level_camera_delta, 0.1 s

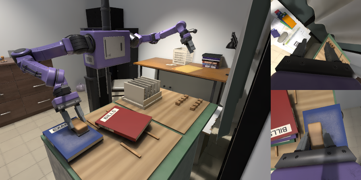R -239 359 489, 45 81 -37, -64 0 -77, 43. L 438 151 1132, 39 79 -48, -20 -44 -88, 60. Base. Camera 433, 0 40 92, 100 0 0

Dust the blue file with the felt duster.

R467504460500500501490 L500500498500500500500 B500500500
